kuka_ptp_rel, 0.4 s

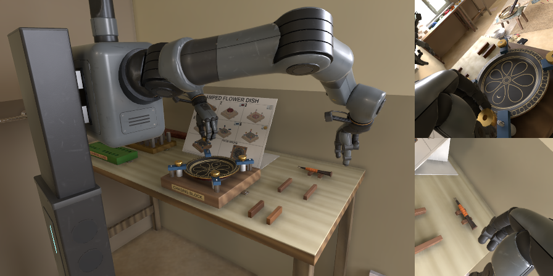R joints 65 93 -83 96 119 -34 -32, 581 -421 141, 0 -1 -100, 82 57 0, 44, tips 16 16 123, 26 77 124, 6 77 125, -13 40 66. L joints 51 68 -59 127 96 -55 -33, 436 68 146, 0 1 -100, 9 100 1, 22, tips 17 -28 123, 25 -67 125, 6 -66 124, -14 -43 56. Torso joints 683. Base. Camera -254 -750 469, 62 73 -29, 75 -66 -4

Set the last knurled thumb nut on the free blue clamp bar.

R: PTP_REL {A1 -0.12, A2 -0.19, A3 0.07, A4 -0.37, A5 0.28, A6 -0.07, A7 -0.34}
L: PTP_REL {A1 -0.20, A2 -1.77, A3 -1.39, A4 -0.72, A5 -2.23, A6 0.63, A7 0.90}
L: GRIP(7.5)
L: SET_thumb({thumb_x -0.7, thumb_y 3.0, thumb_z 0.9})
L: SET_index({index_x 0.0, index_y -1.5, index_z 0.0})
L: SET_middle({middle_x 0.0, middle_y -1.3, middle_z 0.3})
